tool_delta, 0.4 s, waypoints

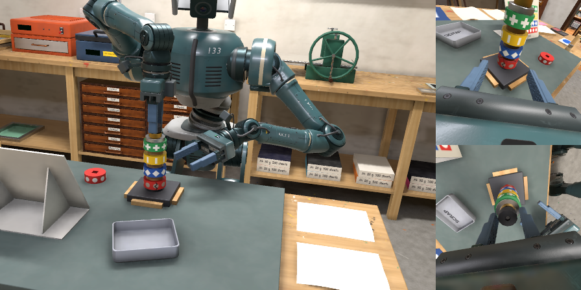R -131 335 997, -1 100 0, 11 0 99, 40. L -55 445 1048, -78 26 -57, -59 1 81, 72. Base. Camera 546, 2 35 94, 100 -6 0

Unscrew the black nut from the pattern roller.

R500500500500500460460 L500500500 B500500500
